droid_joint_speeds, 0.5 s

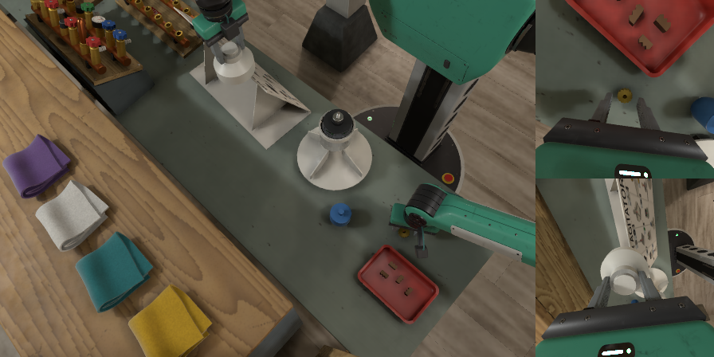R joints 112 68 -99 125 -77 94 -28, 446 -311 362, -1 1 -100, -100 8 1, 51. L joints 74 55 -115 125 -122 66 -69, 382 240 37, 0 0 -100, 52 -86 0, 46. Torso joints 662. Camera 757 266 1076, -19 -35 -92, -72 68 -11

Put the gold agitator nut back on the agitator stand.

[0.00, 0.00, 0.00, 0.00, 0.00, 0.00, 0.00, 0.62, -0.05, -0.03, -0.01, -0.05, -0.04, -0.04, 0.01, 0.58, 0.000]
